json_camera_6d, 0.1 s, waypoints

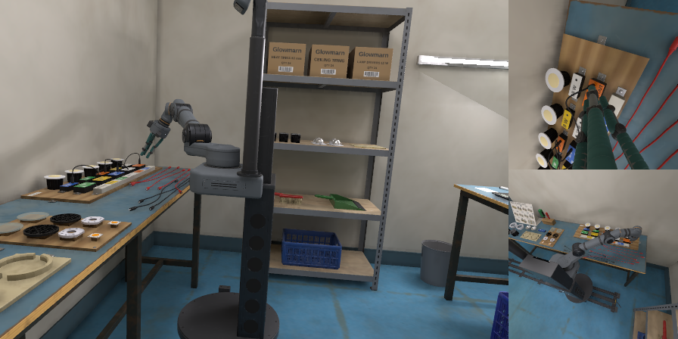R -616 -87 1994, -56 81 17, 47 14 87, 24. Base. Camera 1124, 6 -99 -16
{"arm": {"position": [-0.616, -0.087, 1.994], "rotation": [-0.682, -0.567, 0.462, 0.474, 0.139, 0.869], "gripper": 0.024}, "base": [0.000, 0.000, 0.000]}

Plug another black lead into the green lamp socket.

{"arm": {"position": [-0.553, -0.135, 1.957], "rotation": [-0.737, -0.509, 0.444, 0.456, 0.108, 0.883], "gripper": 0.024}, "base": [0.000, -0.001, 0.000]}
